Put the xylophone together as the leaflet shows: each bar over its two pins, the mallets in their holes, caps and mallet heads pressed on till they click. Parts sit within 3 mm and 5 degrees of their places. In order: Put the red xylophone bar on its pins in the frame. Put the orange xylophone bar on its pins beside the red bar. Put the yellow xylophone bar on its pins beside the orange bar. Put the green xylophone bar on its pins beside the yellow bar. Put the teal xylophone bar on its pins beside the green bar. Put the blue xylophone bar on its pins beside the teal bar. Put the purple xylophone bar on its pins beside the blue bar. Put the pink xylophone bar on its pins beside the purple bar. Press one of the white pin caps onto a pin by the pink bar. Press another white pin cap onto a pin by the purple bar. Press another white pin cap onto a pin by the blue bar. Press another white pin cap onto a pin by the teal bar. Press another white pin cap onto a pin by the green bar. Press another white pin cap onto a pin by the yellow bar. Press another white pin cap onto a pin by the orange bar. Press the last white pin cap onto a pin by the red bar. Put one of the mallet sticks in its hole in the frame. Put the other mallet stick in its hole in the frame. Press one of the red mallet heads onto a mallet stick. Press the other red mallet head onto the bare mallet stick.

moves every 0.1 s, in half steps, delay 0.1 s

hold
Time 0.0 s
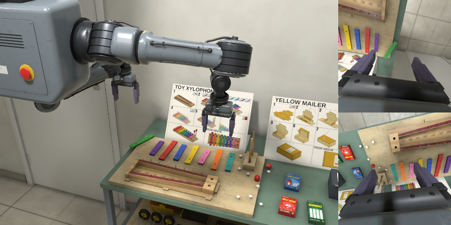C527 R543671537500600500407500536094e540573470 L446664600500600500407500536094e373638556

R500498500 L500498500
R500492500e500492500 L500492500e500492500
R500490500e500488500 L500490500e500488500
R502494501 L500494500
hold
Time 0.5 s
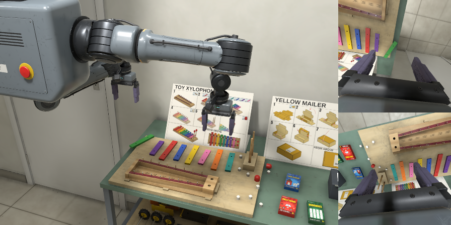C527 R542670537500600500407500536094e539572470 L446662600500600500407500536094e373636557

hold
hold
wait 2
B501500500
B507497500
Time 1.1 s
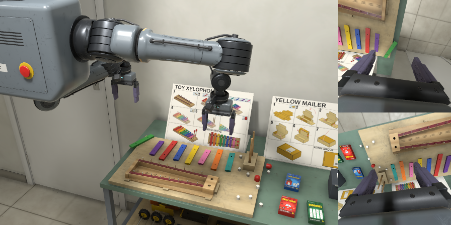C527 R543670537500600500407500536094e540572470 L446662600500600500407500536094e373636557

R500500500 B519492500
B531487500
B542483500
B550480500
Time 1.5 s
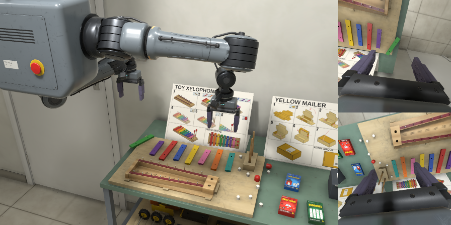C527 R550670545500600500407500536094e545572476 L453663607500600500407500536094e378636562

B554478500
B556477500
B555478499
B551480499
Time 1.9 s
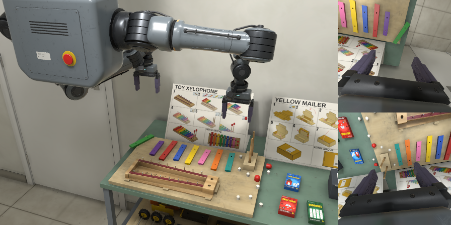C527 R570669566500600500407500536094e567572499 L474662629500600500407500536094e400636586

B544482500
B534486500
B523490500
B511496500
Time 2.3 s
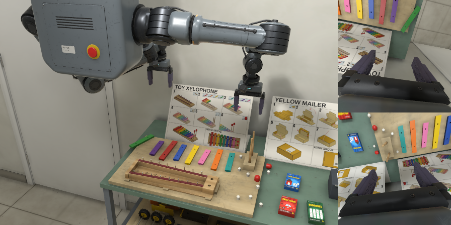C527 R581669578500600500407500536094e577572510 L485662641500600500407500536094e410636597

hold
hold
hold
hold
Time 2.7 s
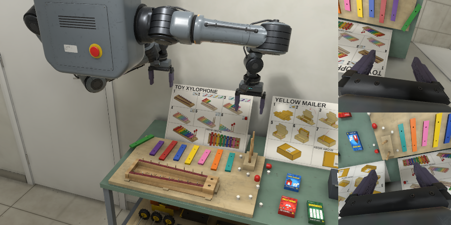C527 R582670579500600500407500536094e579572512 L485663642500600500407500536094e412636599

hold
hold
R487506502500500500460 L486500501503498500500
R473516506500500500460 L469500505506494500500
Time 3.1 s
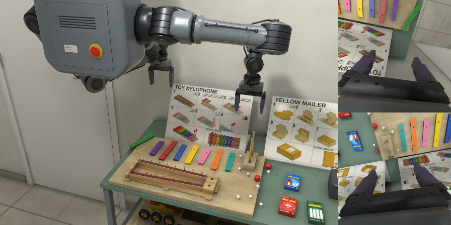C527 R582670579500600500407500536094e579572512 L485662642500600500407500536094e412636599

R447532512500500500460 L441502507507490501500
R427542516500502500500 L419500511510488498500e431528485
R415550521500502500460 L403500514513486498500e419530474
R411552520500502500471 L397500511514484499500e410524485
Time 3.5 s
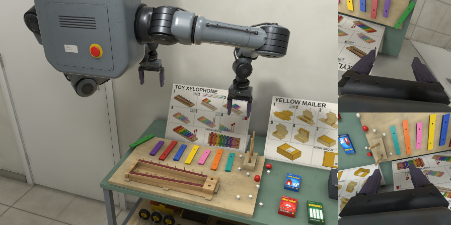C527 R569677582500600500407500537066e579575516 L471662644501600507404499528094e401640598

R411552523 L396500513514482499500e403516492
R409552522 L395500514514482499500e402508491
R409552522 L396500513513484501500e403502487
R411552520500502500500 L397500514513484501500e404496482
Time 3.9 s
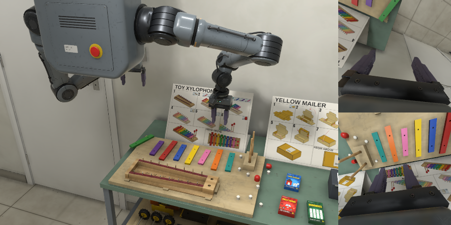C527 R549689587500600500407500537044e577585526 L448662646500598518401497515094e380644594

R411552520 L397500514516482500500e402492478
R409552522 L395500514516482500500e400486474
R409552522500502500500 L393500513514484499500e404482470
R411552523 L396498513514484499500e408476462
